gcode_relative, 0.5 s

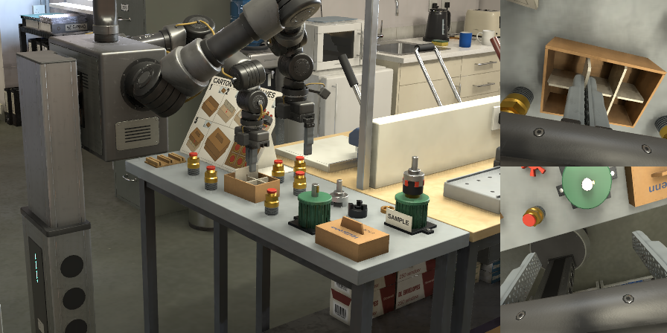R 420 -320 231, 0 0 -100, 0 -100 0, 110. L 502 -1 75, 0 0 -100, 11 -99 0, 2. Base. Camera -751 -1868 754, 53 80 -29, 83 -55 1

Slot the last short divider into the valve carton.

T2 G91 G1 X-0.2 Y-0.2 Z-25.8 A0.0 B0.0 C0.0 S0.0
